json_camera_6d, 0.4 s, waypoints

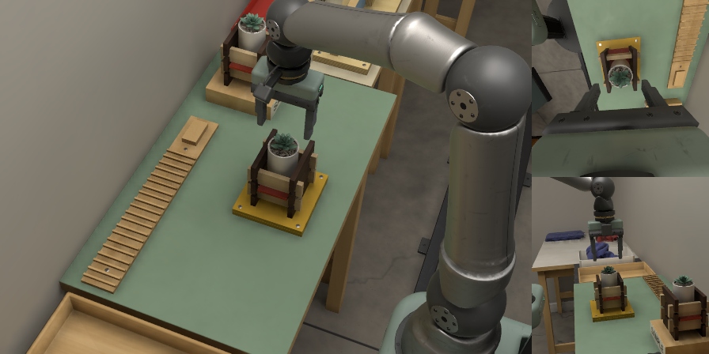R 33 -91 1316, -2 65 76, -92 -30 23, 76. Camera 1135, 2 -65 -76
{"arm": {"position": [0.033, -0.091, 1.316], "rotation": [-0.381, 0.696, -0.608, -0.924, -0.303, 0.233], "gripper": 0.076}}

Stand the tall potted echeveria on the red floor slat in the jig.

{"arm": {"position": [0.034, -0.102, 1.302], "rotation": [-0.382, 0.696, -0.607, -0.924, -0.302, 0.235], "gripper": 0.076}}
